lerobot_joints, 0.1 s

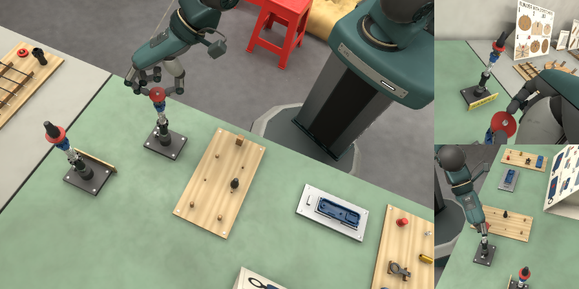R joints 19 23 102 15 24, 646 -173 204, 17 20 -96, 79 -62 1, 16, tips 18 25 107, 17 68 108, 6 44 64. Torso joints 587. Camera 831 161 718, -35 -30 -89, -75 66 7
{"j1.pos": 19.0, "j2.pos": 22.6, "j3.pos": 101.9, "j4.pos": 15.2, "j5.pos": 24.1, "grip.pos": 17, "thumb_x.pos": 17.7, "thumb_y.pos": 24.6, "thumb_z.pos": 106.7, "index_x.pos": 17.1, "index_y.pos": 67.9, "index_z.pos": 107.9, "middle_x.pos": 6.4, "middle_y.pos": 44.2, "middle_z.pos": 64.3, "t1.pos": 586.9}

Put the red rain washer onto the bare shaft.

{"j1.pos": 19.0, "j2.pos": 23.0, "j3.pos": 102.2, "j4.pos": 14.5, "j5.pos": 24.1, "grip.pos": 1, "thumb_x.pos": 17.6, "thumb_y.pos": 27.4, "thumb_z.pos": 105.3, "index_x.pos": 18.3, "index_y.pos": 63.5, "index_z.pos": 106.3, "middle_x.pos": 6.4, "middle_y.pos": 44.2, "middle_z.pos": 64.2, "t1.pos": 586.9}
